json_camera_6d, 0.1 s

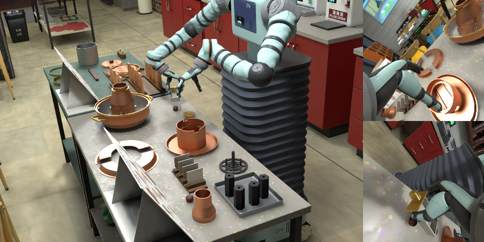R -32 -154 2285, 7 98 16, 100 -8 1, 37, tips 13 13 105, 17 63 105, 3 63 106. L 34 -123 1869, 7 90 44, 92 -23 32, 81, tips 13 10 103, 18 -89 104, 3 -89 105. Base. Camera 1687, -7 -90 -44
{"right": {"position": [-0.032, -0.154, 2.285], "rotation": [-0.024, -0.158, 0.987, 0.997, -0.078, 0.012], "gripper": 0.037, "thumb": [0.013, 0.013, 0.105], "index": [0.017, 0.063, 0.105], "middle": [0.003, 0.063, 0.106]}, "left": {"position": [0.034, -0.123, 1.869], "rotation": [-0.389, -0.380, 0.839, 0.919, -0.225, 0.324], "gripper": 0.081, "thumb": [0.013, 0.010, 0.103], "index": [0.018, -0.089, 0.104], "middle": [0.003, -0.089, 0.105]}, "base": [0.000, 0.000, 0.000]}

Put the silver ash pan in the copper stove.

{"right": {"position": [-0.006, -0.146, 2.243], "rotation": [0.108, -0.151, 0.983, 0.993, -0.026, -0.113], "gripper": 0.023, "thumb": [0.013, 0.036, 0.099], "index": [0.017, 0.048, 0.102], "middle": [0.003, 0.054, 0.103]}, "left": {"position": [0.073, -0.102, 1.848], "rotation": [-0.390, -0.376, 0.841, 0.918, -0.232, 0.322], "gripper": 0.081, "thumb": [0.013, 0.010, 0.103], "index": [0.018, -0.089, 0.104], "middle": [0.003, -0.089, 0.105]}, "base": [0.000, 0.000, 0.000]}
